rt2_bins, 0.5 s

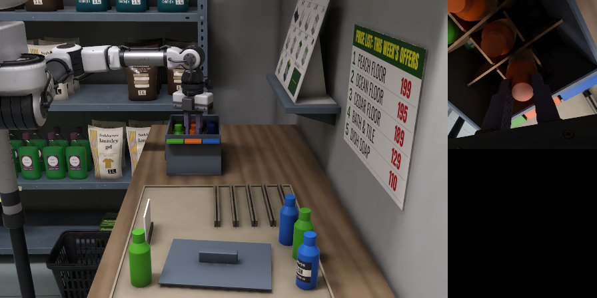R 617 330 134, 0 -1 -100, 93 -37 0, 23. Base. Camera 668 -1063 587, 3 94 -34, 100 -3 1

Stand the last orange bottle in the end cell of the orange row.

0 128 128 115 128 128 128 255 128 128 128
